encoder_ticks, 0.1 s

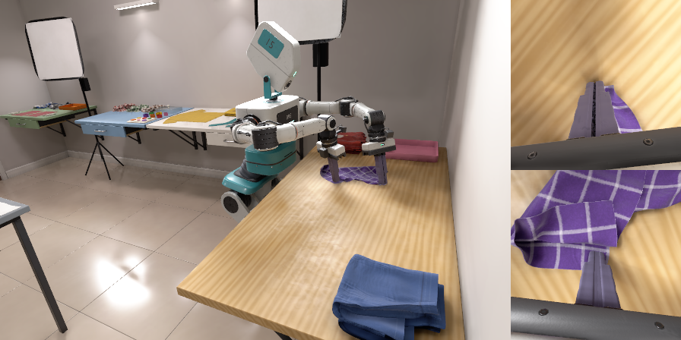R joints 103 41 -97 116 -84 75 15, 421 -102 797, 11 18 -98, 86 -51 0, 0. L joints 94 2 -90 57 -92 77 21, 602 -50 796, 22 -17 -96, -58 -81 1, 2. Torso joints 187. Base. Camera 862 -1292 1369, -54 75 -38, 83 56 -8
3216,2515,941,3363,1093,2907,2216,0,3114,2067,1026,2701,997,2922,2285,2,187,0,0,2048

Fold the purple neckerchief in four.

3224,2515,949,3362,1105,2915,2209,28,3110,2066,1023,2698,994,2919,2285,2,187,0,0,2048
